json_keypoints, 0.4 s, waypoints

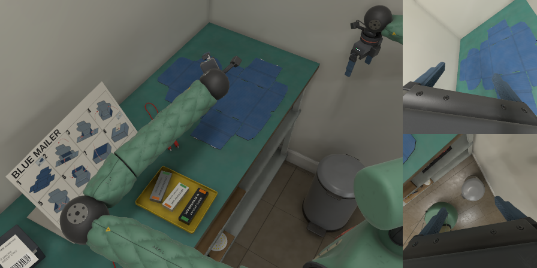R 565 -638 169, 0 0 -100, 0 -100 0, 110. L 791 -117 266, 65 -58 -49, -65 -8 -76, 110. Base. Camera 36 543 1127, 50 -40 -77, -62 -79 1
{"right": {"points": [566.0, -638.3, 288.6, 565.7, -572.9, 168.8, 565.2, -702.9, 168.4]}, "left": {"points": [713.5, -47.5, 325.4, 749.3, -122.3, 216.9, 833.7, -111.5, 315.2]}, "base": [0.0, 0.0, 0.000]}

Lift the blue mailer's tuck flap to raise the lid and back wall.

{"right": {"points": [565.7, -638.4, 288.9, 565.6, -573.1, 169.1, 565.1, -703.1, 168.8]}, "left": {"points": [730.4, -52.4, 297.7, 728.1, -106.9, 172.6, 843.4, -84.4, 228.2]}, "base": [0.5, -0.5, -0.001]}
